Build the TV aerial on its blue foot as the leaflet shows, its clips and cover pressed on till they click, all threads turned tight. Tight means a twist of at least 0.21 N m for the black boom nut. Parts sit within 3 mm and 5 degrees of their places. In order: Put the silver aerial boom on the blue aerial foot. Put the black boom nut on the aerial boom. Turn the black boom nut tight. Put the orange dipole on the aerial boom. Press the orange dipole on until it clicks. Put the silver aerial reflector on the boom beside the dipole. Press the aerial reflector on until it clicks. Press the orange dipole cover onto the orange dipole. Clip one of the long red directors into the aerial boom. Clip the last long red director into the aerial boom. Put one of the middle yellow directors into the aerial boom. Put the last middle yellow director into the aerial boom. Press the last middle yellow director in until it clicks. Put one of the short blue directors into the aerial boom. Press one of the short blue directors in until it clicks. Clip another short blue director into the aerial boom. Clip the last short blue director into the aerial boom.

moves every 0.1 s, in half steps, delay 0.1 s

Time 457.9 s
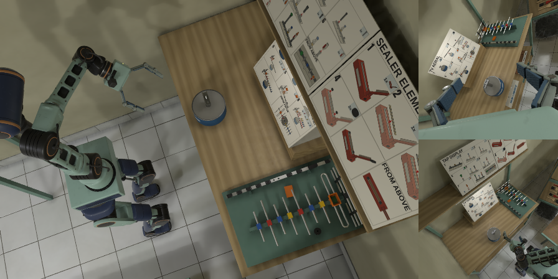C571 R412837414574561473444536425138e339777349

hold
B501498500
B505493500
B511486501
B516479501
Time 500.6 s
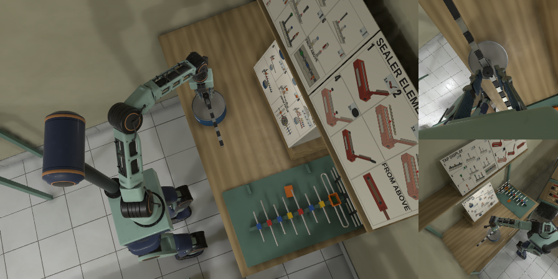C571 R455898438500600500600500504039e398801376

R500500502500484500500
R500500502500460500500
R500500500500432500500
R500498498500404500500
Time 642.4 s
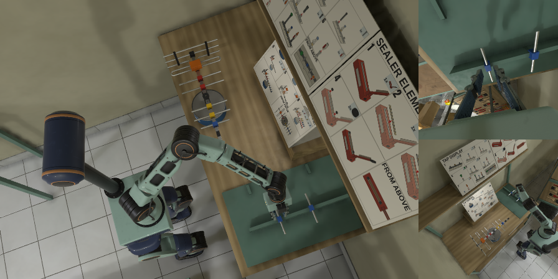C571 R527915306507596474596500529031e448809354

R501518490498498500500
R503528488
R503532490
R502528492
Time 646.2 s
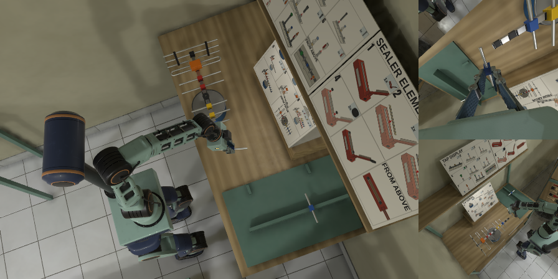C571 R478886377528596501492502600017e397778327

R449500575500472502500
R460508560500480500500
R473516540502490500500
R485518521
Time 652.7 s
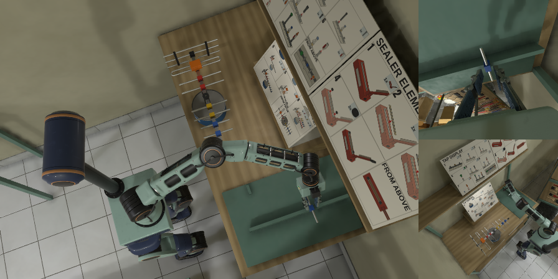C571 R561920316511593464596500529031e468839353

R502520492
R500512496
R500504498
hold
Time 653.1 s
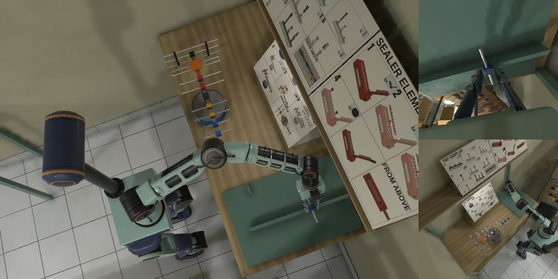C571 R562923315511593464596500529031e469840353

hold
R500500500500500500469
hold
hold
hold
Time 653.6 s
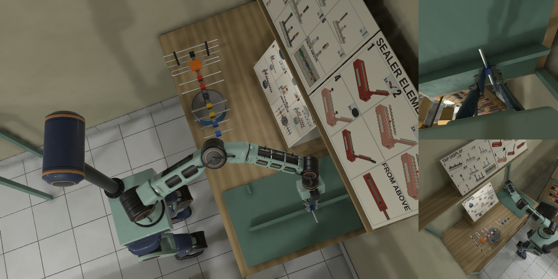C571 R562923315511593464596500529018e469840353

hold
hold
R500490500
R500474500
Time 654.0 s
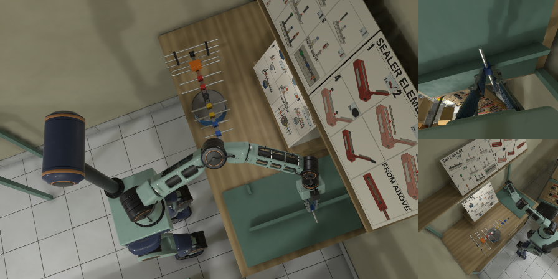C571 R562922315511593464596500529017e469840353

R494460506500498500500
R483456513500494500500
R466454524498488500500
R450452537498480500500
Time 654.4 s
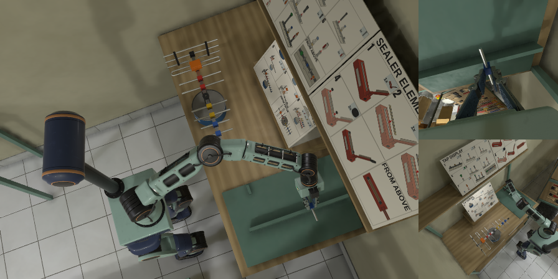C571 R558913317513593465594500534017e463831356

R437452548500474500500
R426454556500468502500
R420456559500462502500e402418532
R418462559498460502500
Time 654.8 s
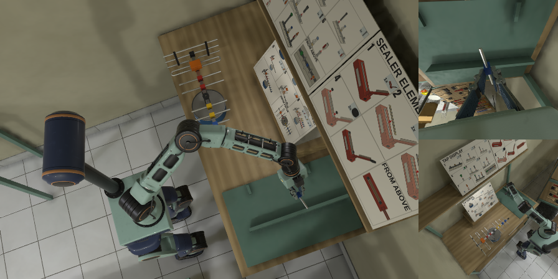C571 R543903329522592469583499556017e444813365

R418466561498456502500
R416468561500454502500
R416470561500454504500
R416472563500452504500
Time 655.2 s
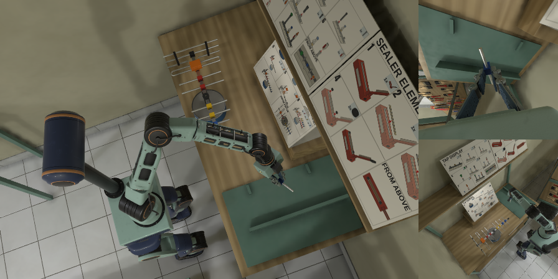C571 R524896342531592478559499581017e421796361

R418474563500452502500
R416474563500452502500
R416478563500452502500
R416480565500452502500
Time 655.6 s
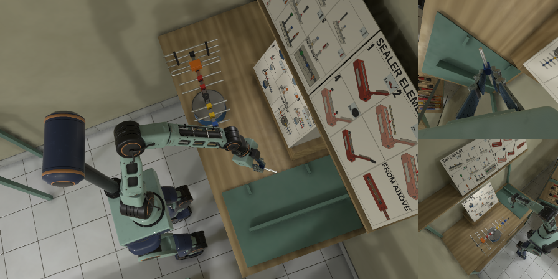C571 R506890356537592490525500597017e403784347

R416480563500456502500e449468421
R412482565500458502500e464472410
R412488565498460502500e490478395
R414492563498464502500e523488383
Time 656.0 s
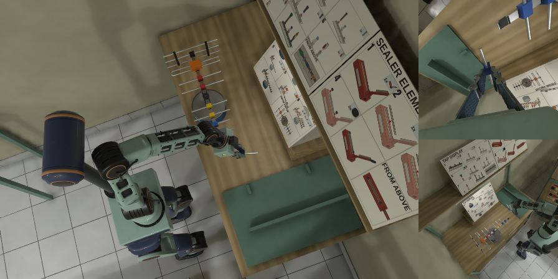C571 R487886370538592502493501600017e396778327

R420494559500468502500e536498398
R433502550502476502500e526502441
R447508539502484502500e507500480
R464516526e495498510
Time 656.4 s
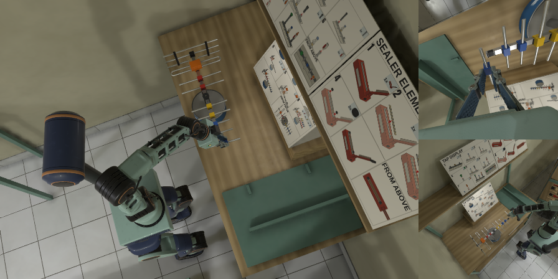C571 R472887381537593509474501597017e401777313

R483516511e493498516
Re498500508
R500500500500500500500
hold
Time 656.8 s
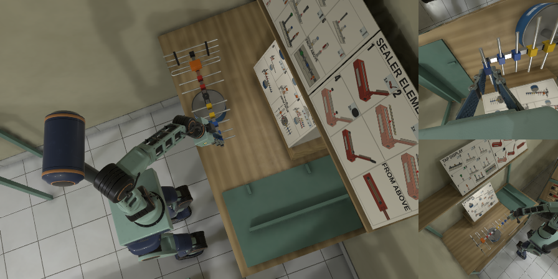C571 R470889382536593510473500596017e400777315

hold
R502514500
R502526500
R500530502
